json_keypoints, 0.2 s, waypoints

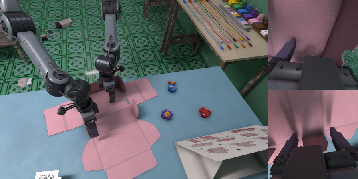R 662 -123 37, 19 0 -98, 98 -2 19, 94. L 515 20 14, 1 0 -100, -100 3 -1, 94. Base. Camera 1027 -154 748, -51 33 -79, 48 88 6
{"right": {"points": [638.8, -122.3, 155.2, 606.0, -121.2, 26.5, 717.5, -123.9, 48.3]}, "left": {"points": [514.6, 20.7, 134.3, 458.5, 22.1, 13.9, 572.4, 18.8, 14.7]}, "base": [0.0, 0.0, 0.000]}

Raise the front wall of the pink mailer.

{"right": {"points": [630.2, -141.1, 145.6, 604.0, -140.9, 15.4, 714.3, -143.5, 42.9]}, "left": {"points": [509.3, 20.0, 116.8, 444.6, 22.6, 0.8, 558.3, 18.9, -6.7]}, "base": [-0.1, -0.2, 0.000]}
